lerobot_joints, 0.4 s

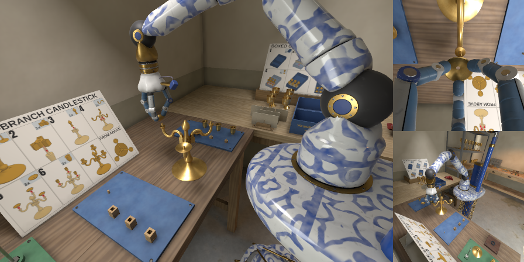R joints 16 42 42 85 -30 65 -39, 574 96 1003, 0 -1 -100, 33 94 -1, 30, tips 0 -22 146, 21 11 146, -21 12 147. Torso joints 573. Base. Camera 65 452 1274, 58 -64 -50, -76 -65 -5
{"j1.pos": 16.2, "j2.pos": 41.9, "j3.pos": 41.9, "j4.pos": 85.0, "j5.pos": -30.3, "j6.pos": 64.6, "j7.pos": -39.1, "grip.pos": 21, "thumb_x.pos": 0.0, "thumb_y.pos": -21.7, "thumb_z.pos": 145.8, "index_x.pos": 21.0, "index_y.pos": 11.4, "index_z.pos": 146.3, "middle_x.pos": -20.8, "middle_y.pos": 11.8, "middle_z.pos": 146.5, "t1.pos": 572.5, "forward.pos": 0.0, "left.pos": 0.0, "turn_left.pos": 0.0}

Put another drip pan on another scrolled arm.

{"j1.pos": 16.6, "j2.pos": 41.3, "j3.pos": 42.0, "j4.pos": 86.2, "j5.pos": -30.1, "j6.pos": 63.8, "j7.pos": -38.9, "grip.pos": 11, "thumb_x.pos": 0.0, "thumb_y.pos": -15.7, "thumb_z.pos": 143.3, "index_x.pos": 10.8, "index_y.pos": 5.7, "index_z.pos": 142.0, "middle_x.pos": -10.4, "middle_y.pos": 6.0, "middle_z.pos": 142.1, "t1.pos": 572.6, "forward.pos": 0.1, "left.pos": -0.1, "turn_left.pos": 0.0}
